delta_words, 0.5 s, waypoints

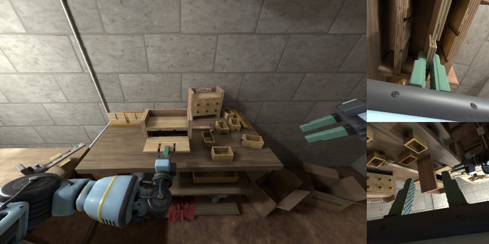R 374 233 282, -64 71 30, -43 -1 -90, 44. L -71 403 369, 0 0 100, 0 -100 0, 9. Base. Head -1 35. Camera 1330, 0 57 82, 100 0 0

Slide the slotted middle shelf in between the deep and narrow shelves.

R right 0 L away 6 close 1 B500500500
